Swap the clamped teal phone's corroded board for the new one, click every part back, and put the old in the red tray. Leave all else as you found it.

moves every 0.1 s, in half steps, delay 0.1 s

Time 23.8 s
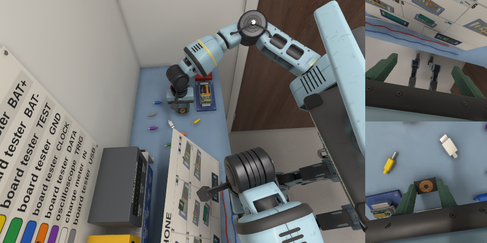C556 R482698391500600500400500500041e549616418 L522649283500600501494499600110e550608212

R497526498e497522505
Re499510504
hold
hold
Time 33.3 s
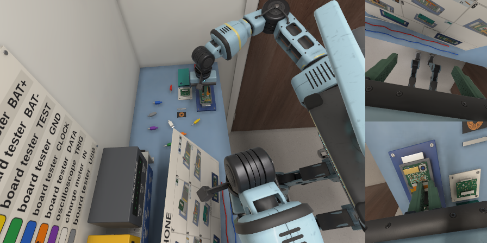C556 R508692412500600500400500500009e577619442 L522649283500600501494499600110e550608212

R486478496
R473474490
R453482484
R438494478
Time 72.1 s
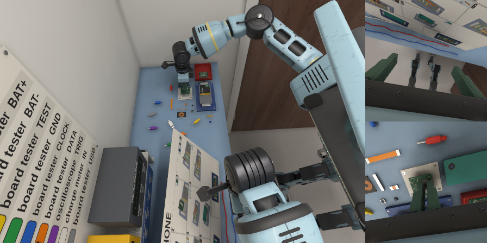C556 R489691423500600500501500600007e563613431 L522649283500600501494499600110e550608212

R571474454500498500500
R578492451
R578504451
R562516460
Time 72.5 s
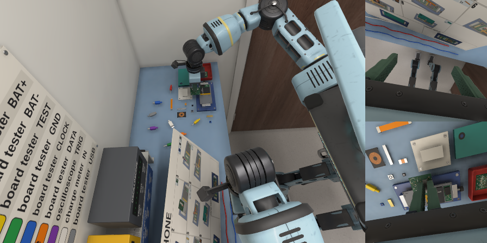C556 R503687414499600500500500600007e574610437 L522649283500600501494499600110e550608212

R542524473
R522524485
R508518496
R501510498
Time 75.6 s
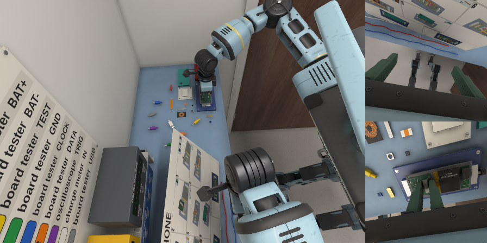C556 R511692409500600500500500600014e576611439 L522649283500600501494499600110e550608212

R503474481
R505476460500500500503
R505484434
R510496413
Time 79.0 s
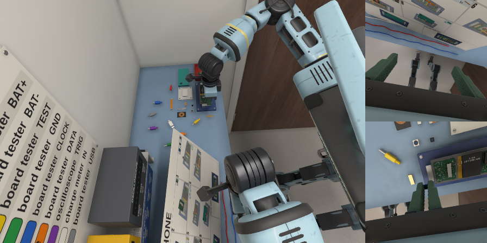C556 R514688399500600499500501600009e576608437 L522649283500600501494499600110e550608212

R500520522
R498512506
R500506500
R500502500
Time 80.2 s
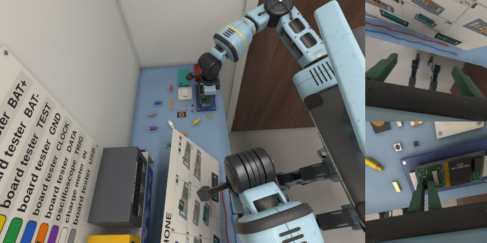C556 R514693403500600500500500600009e576610438 L522649283500600501494499600110e550608212

R500510500
R500506500
R500504500
hold
hold
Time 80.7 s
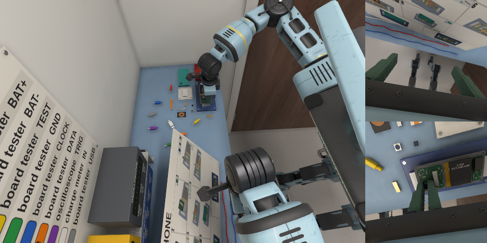C556 R514693403500600500500500600009e576610438 L522649283500600501494499600110e550608212

R500500500
R500498500
R500496500
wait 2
R500498500502500501510
R500500500500500500504
hold
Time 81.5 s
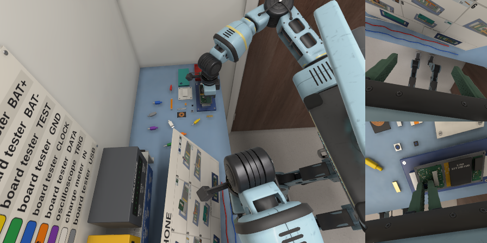C556 R514693403500600500500500600018e576610438 L522649283500600501494499600110e550608212

hold
hold
hold
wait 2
R500490500
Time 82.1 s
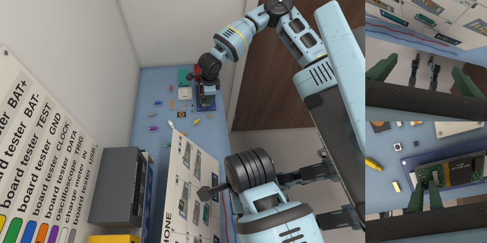C556 R514693403500600500500500600013e576610438 L522649283500600501494499600110e550608212

R497478501
R487472498
R474476500500500500503
R456484497
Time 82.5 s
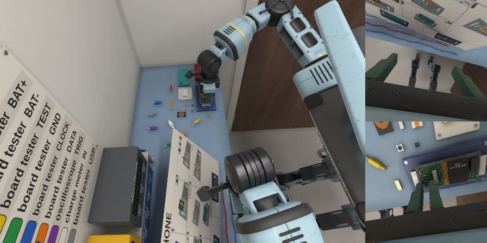C556 R511688403500600500500500600016e575608437 L522649283500600501494499600110e550608212

R442496498
R435508498
R438522500
R450536500
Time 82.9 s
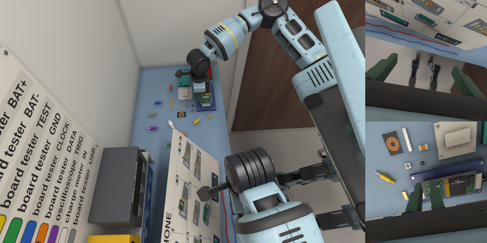C556 R500689403500600500500500600016e565608430 L522649283500600501494499600110e550608212

R465546499
R481532500
R496512499
hold
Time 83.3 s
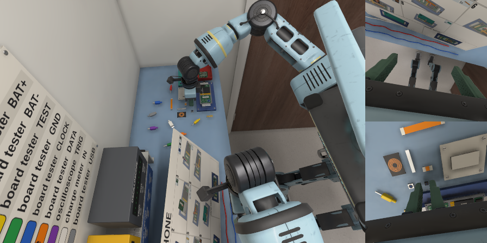C556 R493696403500600500500500600016e560611427 L522649283500600501494499600110e550608212

hold
R502510501500506500500
R502522501500508500500
R502520501500506500500
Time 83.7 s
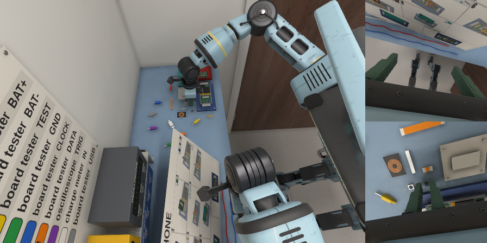C556 R494698403500600500502500600016e560612427 L522649283500600501494499600110e550608212

R500512500
hold
R500502500
R500500500502500501484
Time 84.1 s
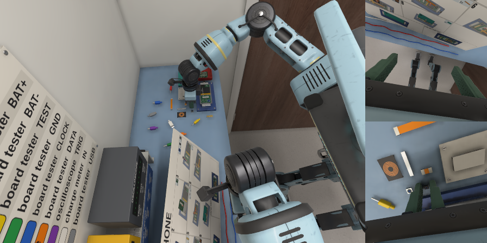C556 R494700403500600500504500600016e559612427 L522649283500600501494499600110e550608212

hold
R500500500500500500500
hold
hold
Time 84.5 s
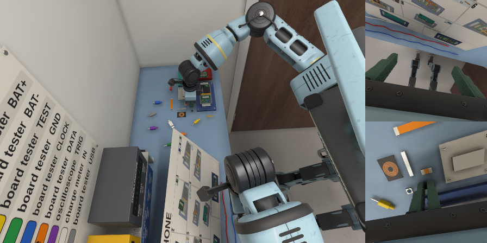C556 R494700403500600500504500600007e559612427 L522649283500600501494499600110e550608212

hold
R501490498
R503478499
R510458499
R521444502500498500500
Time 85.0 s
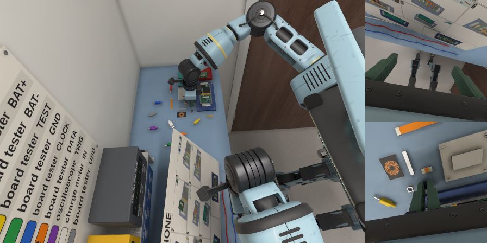C556 R495695403500600500504500600007e561610428 L522649283500600501494499600110e550608212

R535446501500496500500
R547464502
R552484501501496498500
R551498503
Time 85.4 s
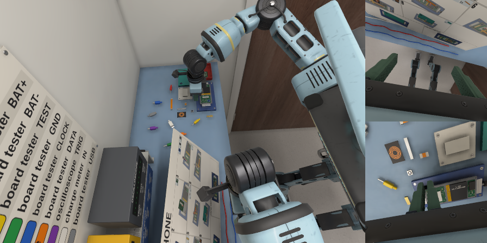C556 R502687403499600500502500600007e570607433 L522649283500600501494499600110e550608212

R539512502
R526522500498498499500
R514520500
R504514501
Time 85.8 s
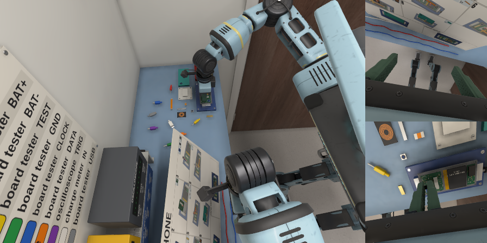C556 R510690403500600500500500600007e574608436 L522649283500600501494499600110e550608212

hold
hold
R500500500
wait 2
R500504500
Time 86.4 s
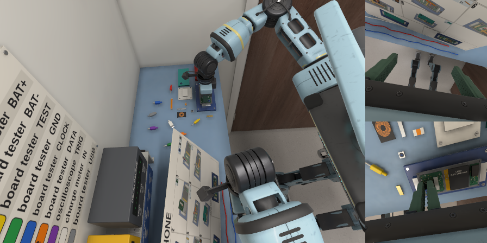C556 R510691403500600500500500600007e574609436 L522649283500600501494499600110e550608212

R500508500
R500512500
R500512500
R498512499
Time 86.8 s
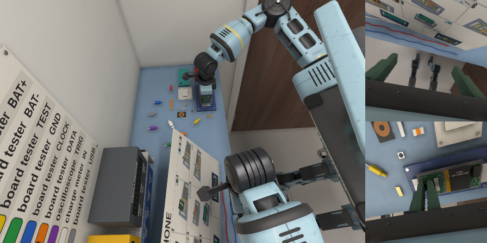C556 R510693403500600500500500600007e573609436 L522649283500600501494499600110e550608212

R500514500
R499512502
R499508502500500500500
R497506501
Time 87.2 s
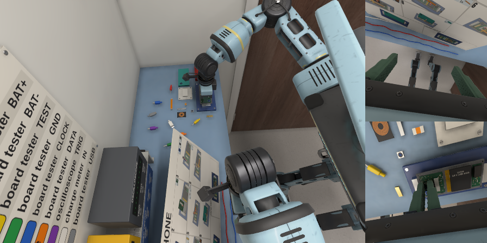C556 R510693403500600500500500600007e573609436 L522649283500600501494499600110e550608212

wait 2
R497500501
R497498501
R497496501
hold
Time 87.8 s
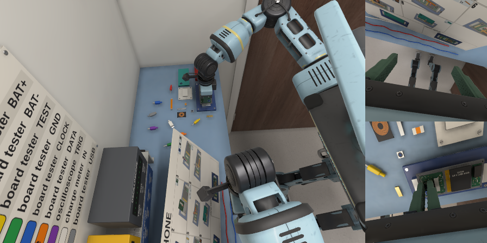C556 R510693403500600500500500600007e573609436 L522649283500600501494499600110e550608212

hold
R497488501
R497482501
hold
R500498500
hold
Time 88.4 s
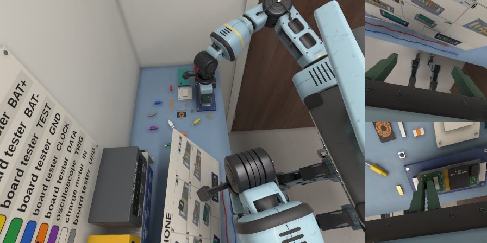C556 R510691403500600500500500600007e574608436 L522649283500600501494499600110e550608212

hold
hold
R501504498
R500510500
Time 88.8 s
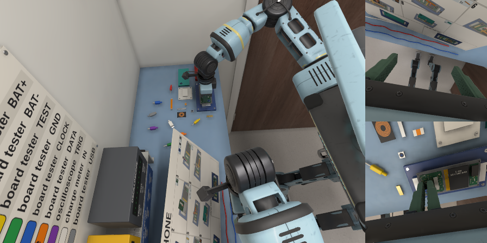C556 R510692403500600500500500600007e574608436 L522649283500600501494499600110e550608212

R500510500
R500508500
hold
hold
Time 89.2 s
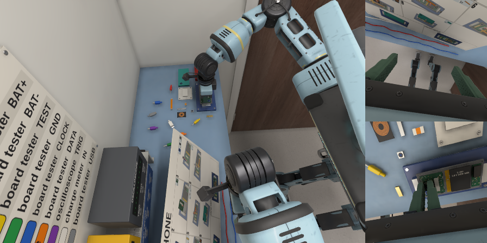C556 R510693403500600500500500600007e573609436 L522649283500600501494499600110e550608212

R498502499500500500510
R498502499500500500505
R500500500
hold
hold
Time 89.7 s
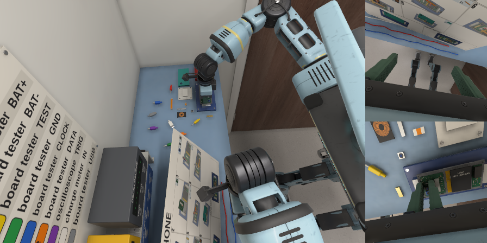C556 R510693403500600500500500600012e573609436 L522649283500600501494499600110e550608212

hold
hold
R500492500
R500486500
R504488501
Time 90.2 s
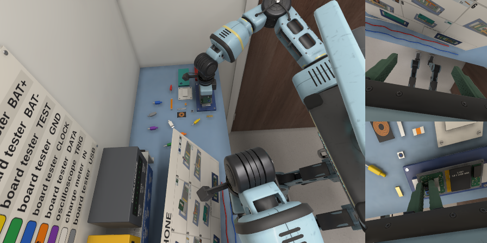C556 R510692403500600500500500600012e574608436 L522649283500600501494499600110e550608212

R507496500500500500488
R504502501
R502506501
R500510500
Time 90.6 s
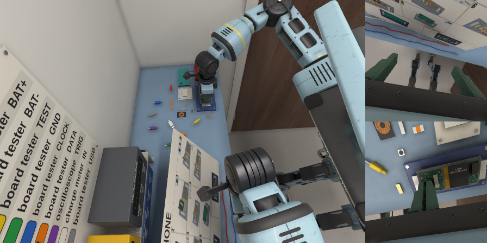C556 R511691403500600500500500600000e575609437 L522649283500600501494499600110e550608212

R500512500
R500508500
hold
hold
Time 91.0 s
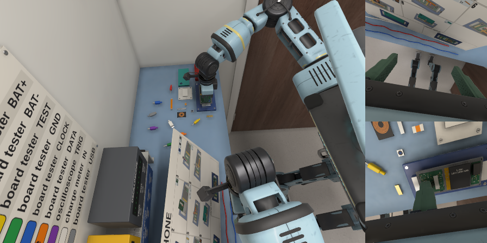C556 R511693403500600500500500600000e574609437 L522649283500600501494499600110e550608212

R500514500
R500520500
R500512500
R502506501
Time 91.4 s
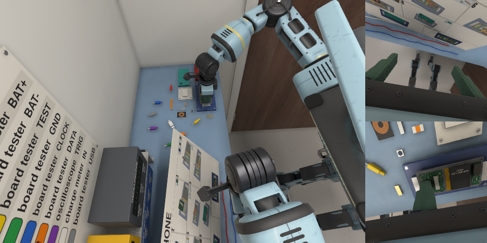C556 R511693403500600500500500600000e574609437 L522649283500600501494499600110e550608212

R502504501
hold
hold
R500494500500500500518
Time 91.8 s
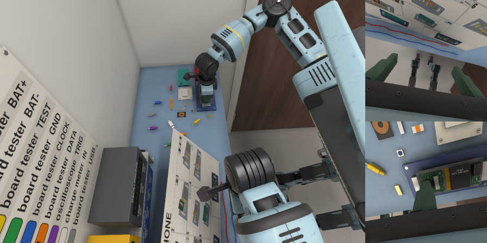C556 R511693403500600500500500600000e574609437 L522649283500600501494499600110e550608212

R498484499
R490476493
R479476488
R466484480
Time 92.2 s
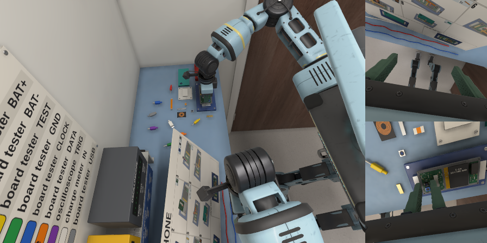C556 R510689402500600500500500600018e573607435 L522649283500600501494499600110e550608212

R453494474
R445508471
R447520472
R458536477
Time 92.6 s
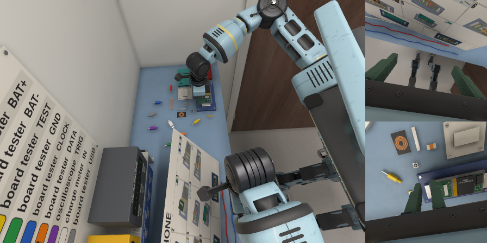C556 R500689397500600501500499600018e563606427 L522649283500600501494499600110e550608212

R472546484
R486534493
hold
hold
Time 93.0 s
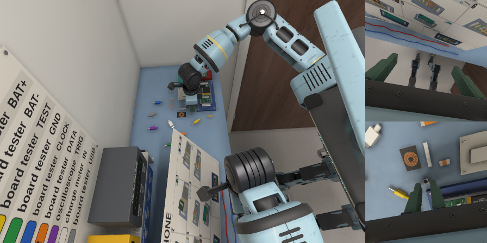C556 R494696395500600500500500600018e558609424 L522649283500600501494499600110e550608212

hold
R500510500
R500522500
R500520500
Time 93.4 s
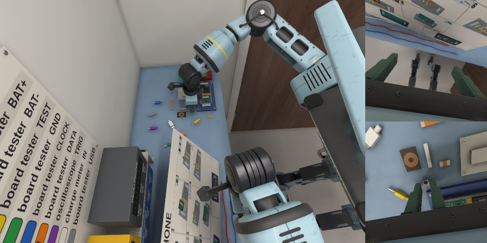C556 R495698395500600500500500600018e557610424 L522649283500600501494499600110e550608212

R500512500
hold
hold
R500500500500500500482
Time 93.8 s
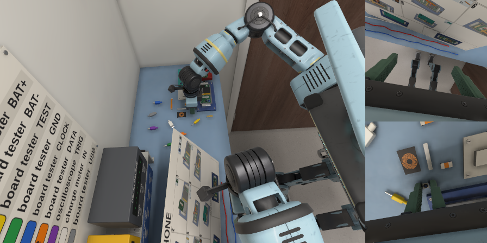C556 R495700395500600500500500600018e557610424 L522649283500600501494499600110e550608212

hold
hold
hold
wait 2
R500492500
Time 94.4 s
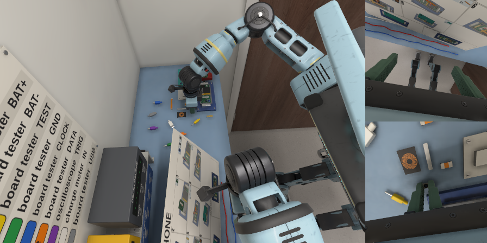C556 R495700395500600501500499600011e557610424 L522649283500600501494499600110e550608212

R502480501
R507458504
R517444511
R528448519
